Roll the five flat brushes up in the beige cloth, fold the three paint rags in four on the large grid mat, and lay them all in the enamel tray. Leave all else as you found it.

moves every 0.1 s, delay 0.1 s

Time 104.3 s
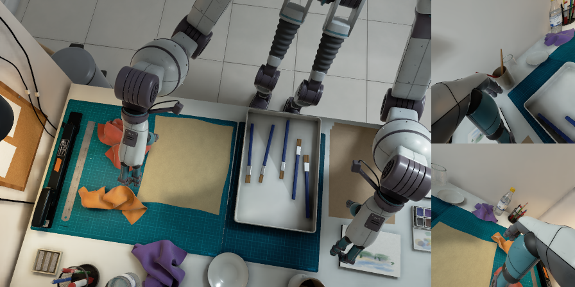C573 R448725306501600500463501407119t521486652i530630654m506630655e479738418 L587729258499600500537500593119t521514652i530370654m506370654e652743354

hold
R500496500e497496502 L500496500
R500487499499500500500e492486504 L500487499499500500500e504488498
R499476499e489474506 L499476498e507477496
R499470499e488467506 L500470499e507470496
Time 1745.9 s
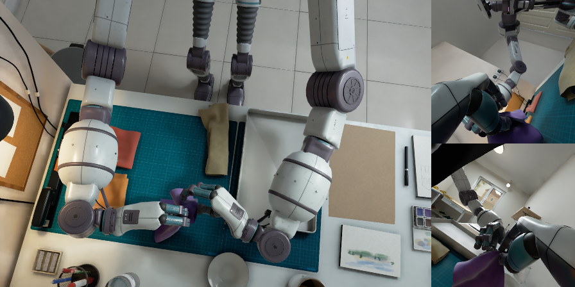C573 R475723266567574498574433498000t523552650i530571653m506570652e418706373 L480728278414549514531572438026t522466653i529420655m506418654e579697347

L501502499t500496500i500504500m500504500
L501502499t500495500m500503500
L501502498t500496499i500503499m500501500
Lt500499500i500502500m500501500
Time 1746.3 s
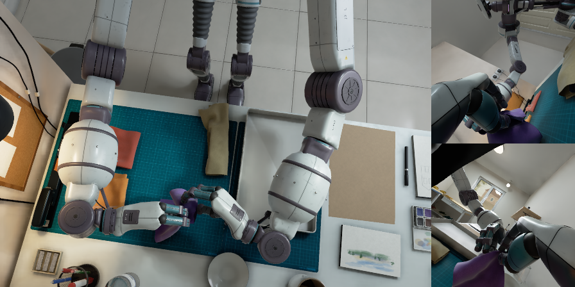C573 R475723266567574498574433498000t523552650i530571653m506570652e418706373 L481729277414549514531572438017t521461653i529424655m506424654e578697346

L501502499t500497500i500504500m500504500
L501502499500499500500t500497500
L501502498t500496500i501505500m500505500
L501502498t500496500i501505500m500505500
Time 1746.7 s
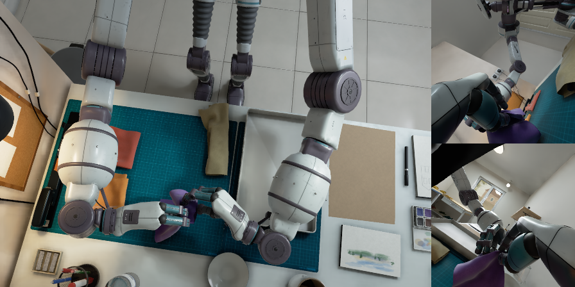C573 R475723266567574498574433498000t523552650i530571653m506570652e418706373 L481730276414549514531572438009t522457653i529428655m506428654e577697346

Lt500496500i500505500m500505500
L500501499t500496500i500506500m500505500
Lt500495500i500506500m500505500
Lt500494500i500507499m500505500
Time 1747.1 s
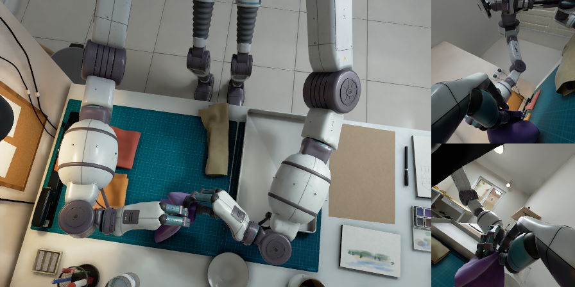C573 R475723266567574498574433498000t523552650i530571653m506570652e418706373 L481731276414549514531572438001t522454653i530433655m506433655e577696346

Lt500496499i500505498m500501499
Lt501488497i499510497m500505498
Lt501481494i499514495m500507497
Lt502478493i498516494m500509497
hold
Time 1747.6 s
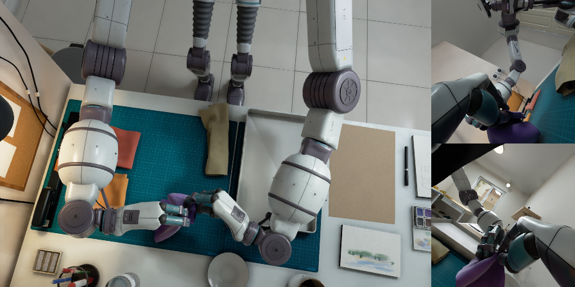C573 R475723266567574498574433498000t522552650i530571653m506570652e418706373 L481731275414549514531572438000t521454655i531435656m506436655e576696346

hold
Li500516494
Lt503477492
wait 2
R501498500
R502497500i500492498
R503497500t500504499i500494499m500500501
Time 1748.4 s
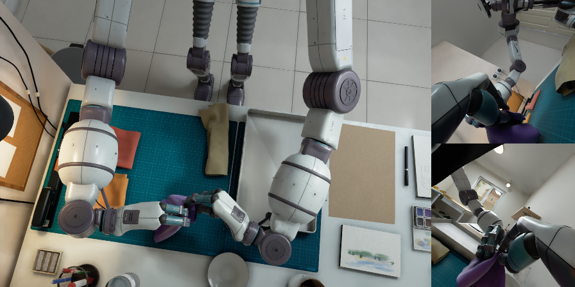C573 R475722266567574498574433498000t522552650i530571653m506570652e418706373 L481731275414549514531572438000t521454655i530435656m505437655e576696346

R503497501t499495501i500501500m500504501
R502497501t499490502i500505501m500506502
R502497500t499491502i500505501m500504502
R502497500t500490502i500507501m500505501
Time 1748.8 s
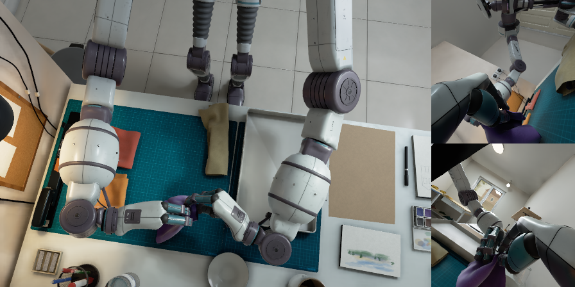C573 R476721266567575498575433498004t521547652i530571654m506573653e418706373 L481731275414549514531572438000t522454655i530435656m505438655e576696346

R503497500t500496501i500503500m500502500
R502497500t500495500i500505500m500505500
R502496500t500499500i500501500m500501500
R501496500t500496500i500503500m500504500
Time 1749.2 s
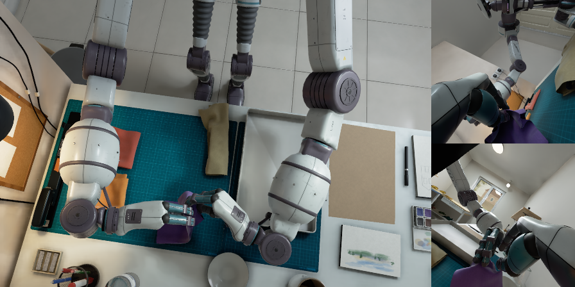C573 R477720266567575498575433498018t521539653i530578654m506577654e419706373 L481731275414549514531572438000t521454654i530435656m505439654e576696346

R501496500t500498500i500501500m500501500
R501497500t500495500i500505500m500505500
R500497500t500499500i500501500m500501500
R494497501t500496500i500504500m500504500 L501500500
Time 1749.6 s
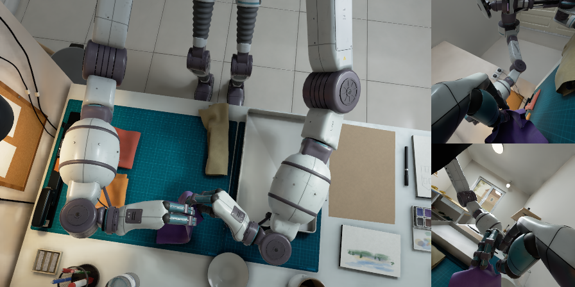C573 R478718266567575498575433498023t521536653i530580654m506580654e419706373 L481731275414549514531572438000t521454654i530435656m505439654e576696346

R487495502500501501500t500498500i500501500m500501500 L502500500
R483495502t500495500i500505500m500505500
R483495502500501501500t501499500i500501500m500501500 L501500500
R483496502501501501500t501496500i500504500m500504500
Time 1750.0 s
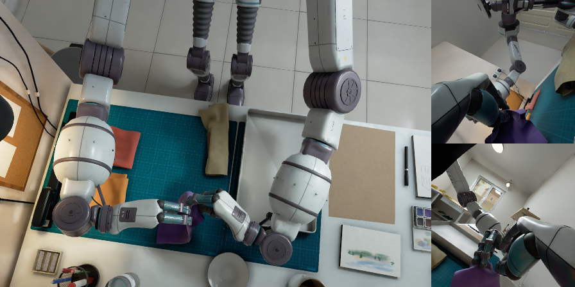C573 R473717267566575497575434497031t521532653i530584654m506584654e416706373 L482731275414549514531572438000t521454654i530435656m505439654e577696346

R483496502501502501500t500499500i500501500m500501500 L502500499
R484496502500501501500t500495500i500505500m500505500 L502500500
R484496502500501502500t500498500i500501500m500501500 L502500500
R482497505500502502500t500496500i500504500m500504500 L504501500500498498500
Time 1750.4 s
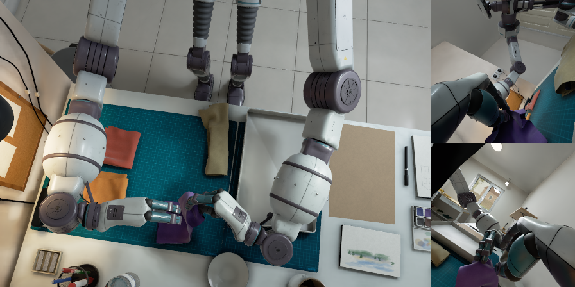C573 R466715267565576496576435496038t521529653i530587654m506588654e412705375 L482731275414549514531572438000t521454654i530435656m505439654e577696346

R480500509500503502500t500498500i500501500m500501500 L506502499501496497500
R479503512500503502500t500497500i500503500m500503500 L507503500501494496500
R479502512500503502500i500501500m500501500 L507502500502494496500
R479502512501503501500t500498500i500502500m500502500e482505517 L508502500501493496500e523502508
